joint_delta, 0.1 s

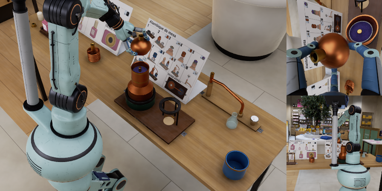R joints -24 -7 126 -49 43 -89, 406 48 313, 46 -31 -83, -68 47 -56, 84, tips 0 -54 147, 42 24 146, -42 24 146. Torso joints 245. Base. Camera -460 -861 1307, 48 48 -73, 71 -71 0

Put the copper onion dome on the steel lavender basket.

R527472533500546571485t500511499i481489496m519489496 B500500500
